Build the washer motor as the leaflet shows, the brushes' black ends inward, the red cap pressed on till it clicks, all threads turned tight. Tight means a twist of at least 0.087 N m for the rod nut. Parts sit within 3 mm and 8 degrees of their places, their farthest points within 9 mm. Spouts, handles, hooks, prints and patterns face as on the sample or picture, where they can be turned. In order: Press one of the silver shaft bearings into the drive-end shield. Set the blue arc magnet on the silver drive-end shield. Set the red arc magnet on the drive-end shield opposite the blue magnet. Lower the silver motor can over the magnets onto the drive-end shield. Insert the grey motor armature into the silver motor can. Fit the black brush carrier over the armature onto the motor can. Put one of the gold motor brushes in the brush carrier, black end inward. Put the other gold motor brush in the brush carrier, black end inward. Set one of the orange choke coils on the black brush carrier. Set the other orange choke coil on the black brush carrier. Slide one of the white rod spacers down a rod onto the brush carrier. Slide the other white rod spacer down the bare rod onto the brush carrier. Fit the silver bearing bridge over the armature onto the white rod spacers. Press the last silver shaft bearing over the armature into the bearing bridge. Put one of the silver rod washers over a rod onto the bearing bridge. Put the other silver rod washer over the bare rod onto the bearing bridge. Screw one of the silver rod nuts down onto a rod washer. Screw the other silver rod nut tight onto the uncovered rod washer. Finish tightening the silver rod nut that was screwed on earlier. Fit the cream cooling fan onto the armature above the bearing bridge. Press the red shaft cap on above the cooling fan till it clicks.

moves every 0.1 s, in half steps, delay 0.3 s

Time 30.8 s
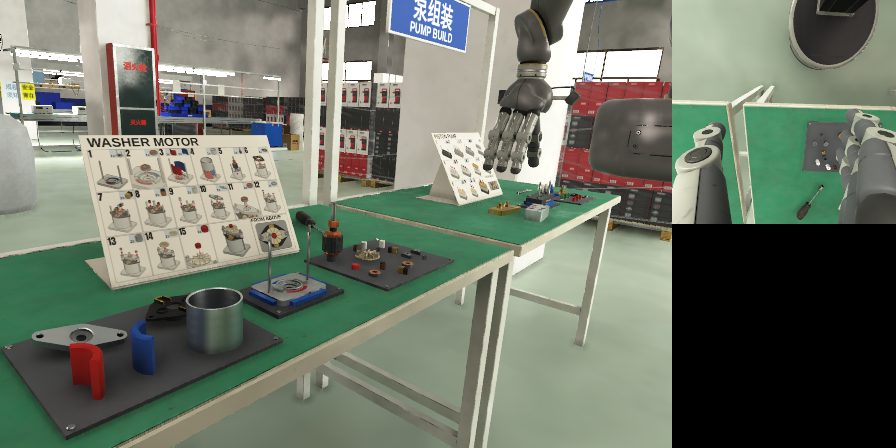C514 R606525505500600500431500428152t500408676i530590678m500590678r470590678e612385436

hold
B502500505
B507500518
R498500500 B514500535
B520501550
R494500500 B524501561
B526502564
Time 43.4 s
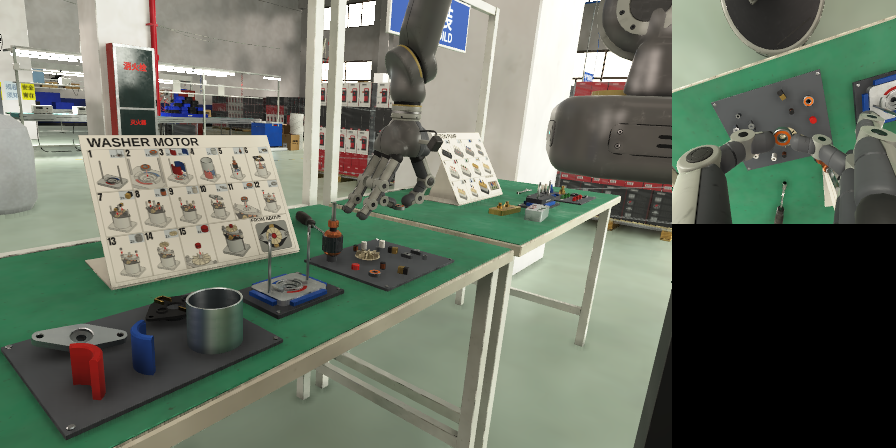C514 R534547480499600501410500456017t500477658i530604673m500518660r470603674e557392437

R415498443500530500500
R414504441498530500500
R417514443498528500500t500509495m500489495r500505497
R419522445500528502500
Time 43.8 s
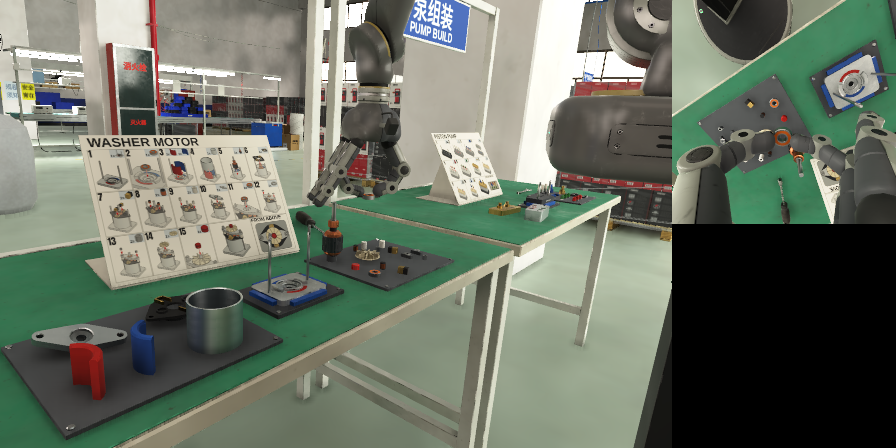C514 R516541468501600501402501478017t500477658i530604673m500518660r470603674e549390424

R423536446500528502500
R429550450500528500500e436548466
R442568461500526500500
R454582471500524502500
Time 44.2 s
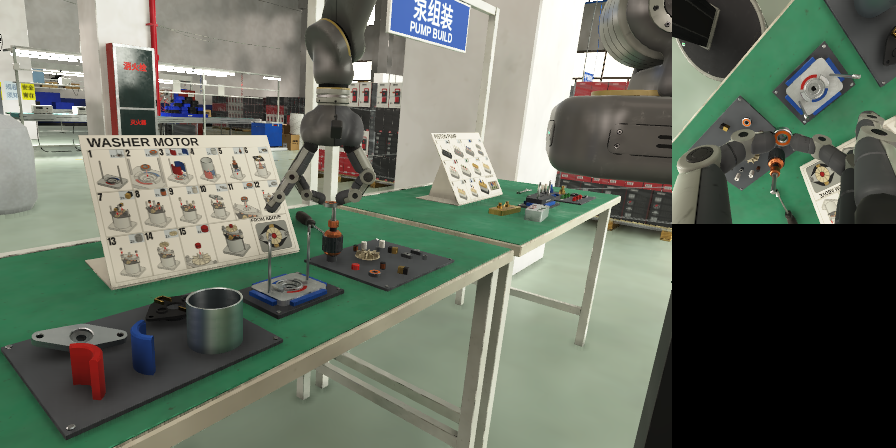C514 R498544455501600500400501501017t500477658i530604673m500518660r470605672e538394415

R473584484500520502500
R487580491500518502500
R496568496
R500552500
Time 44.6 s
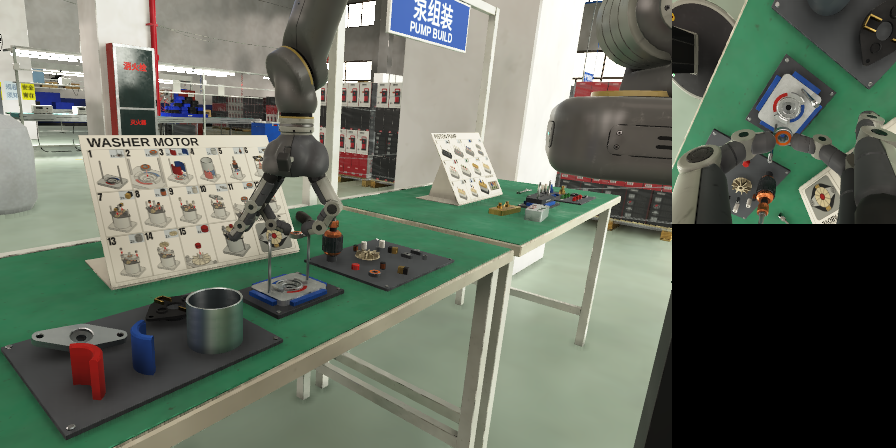C514 R484559446502600500402502521017t500478658i530604673m500518661r470607671e524407410

R502534502
R502518502
R502508500
hold
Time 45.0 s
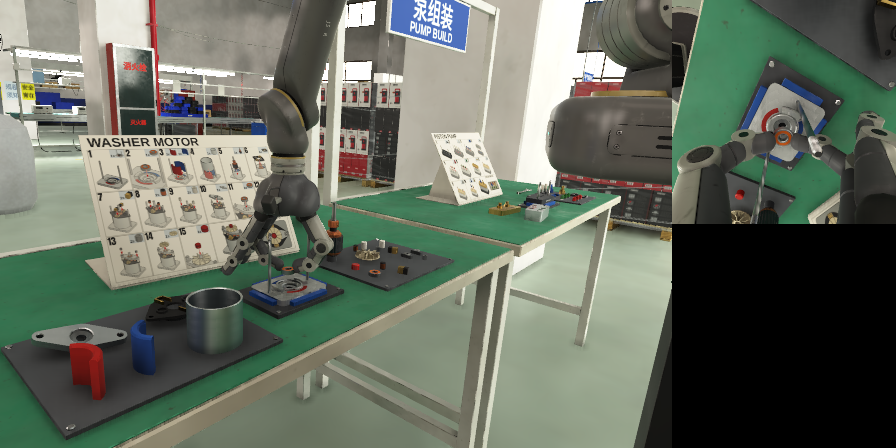C514 R482574444502600500404501529017t500478658i530604673m500518661r470607671e516418412

hold
hold
R500500502
hold
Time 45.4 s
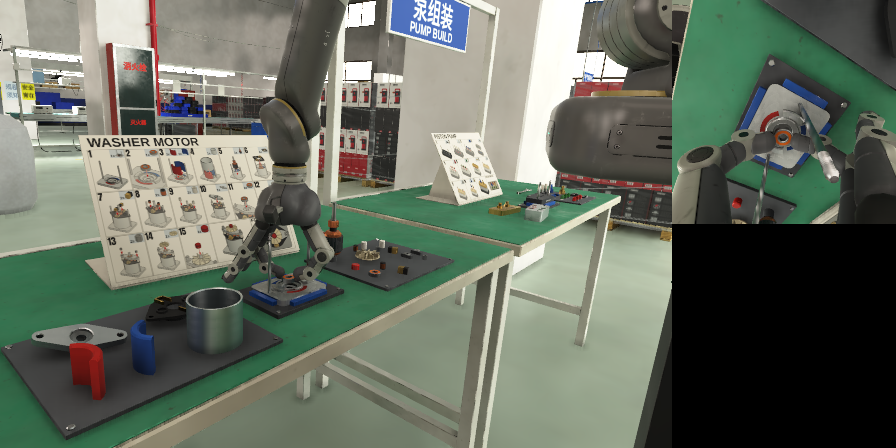C514 R483577445501600500404501529017t500478658i530604673m500518661r470607671e515420414

R502504502498502500500
R502508502
R500512502500500500500
R498510500
R500508500
hold
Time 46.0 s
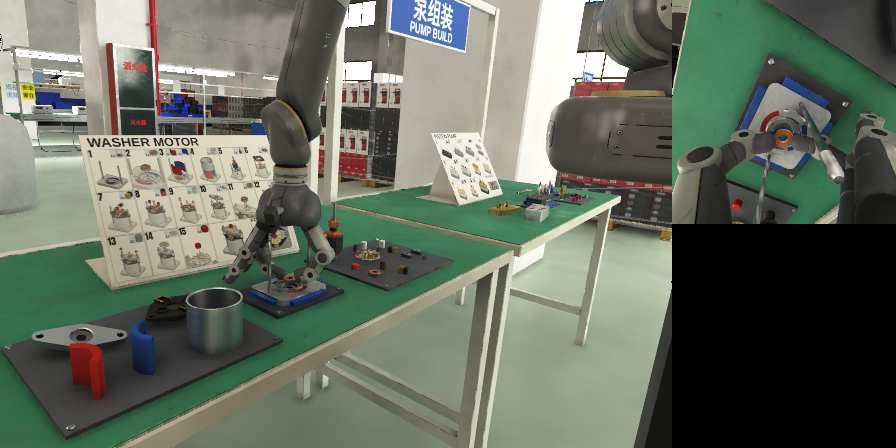C514 R483578445501600499404501530017t500478658i530604673m500518661r470607671e515420415

hold
hold
hold
R500500500t500513493i500505496m500481489r500502498
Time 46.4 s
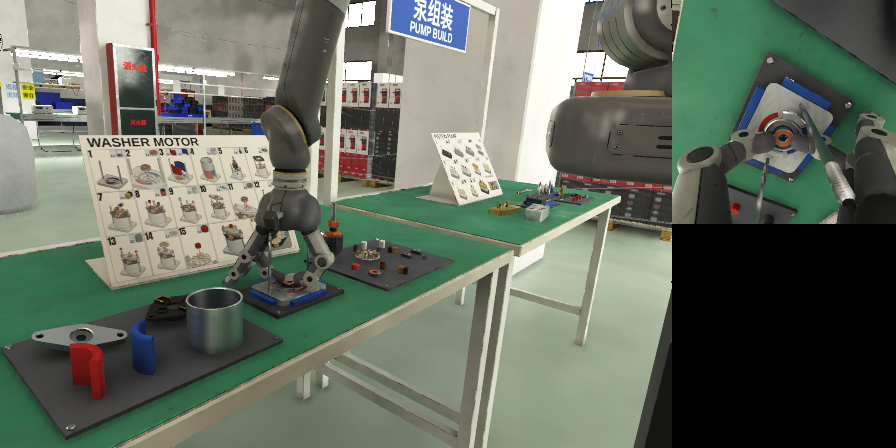C514 R483579445501600500404501529017t500478658i530604673m500518660r470607671e515421416

R500498500t500512494i500504497m500481490
Rt500504498i500502499m500493497r500501500
R500498500t500499500i500501500m500501500r500502499
Rt500497500m500502500
Rm500503500
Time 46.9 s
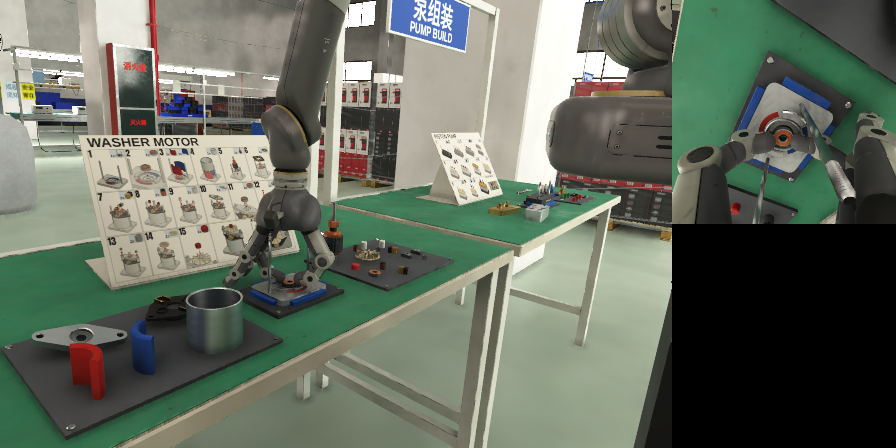C514 R483579445501600500404501529017t500478658i530604673m500518660r470606672e515421416

Rt500498500i500505497m500504500r500504497
Ri500512491r500508494
Ri500515489r500508494
Rr500510492
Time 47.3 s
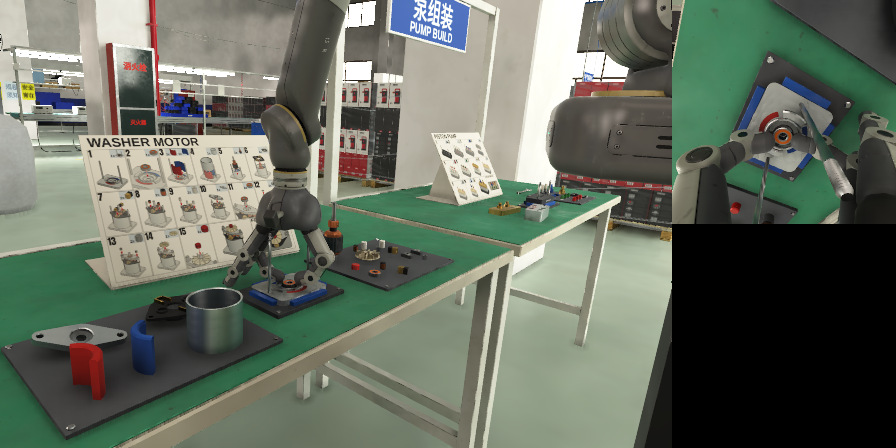C514 R483579445501600500404501529020t500476658i530604673m500519661r470608671e515421416

Ri500508494r500510492
R500498500t500501500i500505496r500509493
R500494500500500502500i500505496
R502490500i500505495r500502498
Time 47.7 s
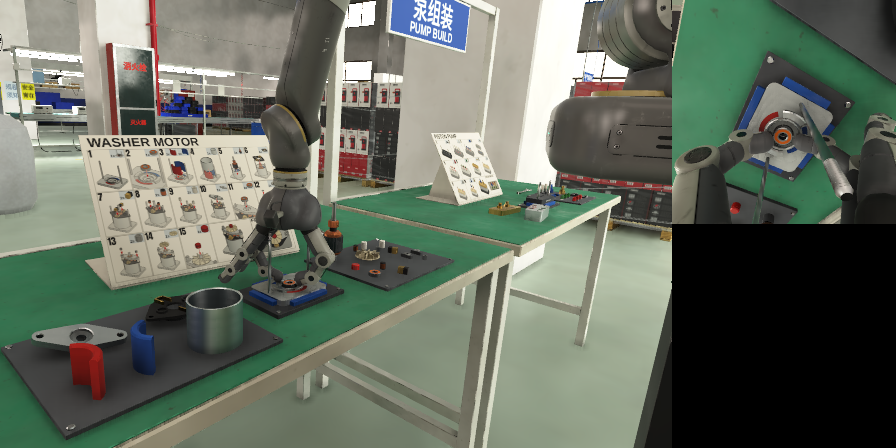C514 R483579445501600500404501529024t500475658i530615665m500522661r470616665e515421416

R502492500i500505495r500502498
R500496500i500505496
hold
Rt500505500m500494499r500502498
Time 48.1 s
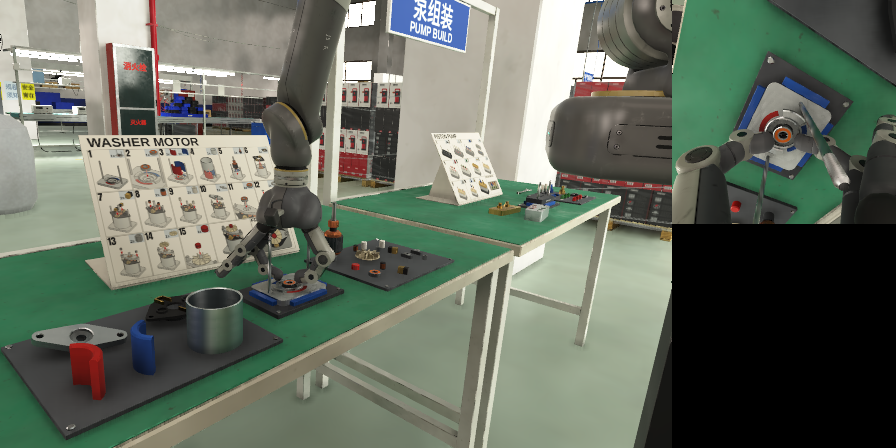C514 R483578445500600500404500529023t500476658i530621661m500522661r470623659e516420416

Ri500502498
hold
Rt500503500m500496500
Rt500503500r500503497
